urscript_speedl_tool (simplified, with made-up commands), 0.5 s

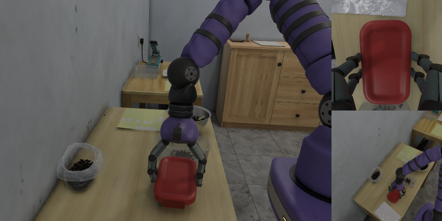R 43 405 577, -2 97 -25, -100 0 10, 91, tips 19 -55 147, 18 52 147, -18 52 147, -18 -55 146. Camera 451, 2 37 93, 100 -4 0

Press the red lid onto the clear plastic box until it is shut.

speedl(in_tool([-0.035, -0.004, -0.118, -0.14, -0.10, 0.86]), a=5)
rq_move(101)
set_thumb([0.000, 0.000, 0.000])
set_index([0.000, 0.000, 0.000])
set_middle([0.000, 0.000, 0.000])
set_ring([0.000, 0.000, 0.000])
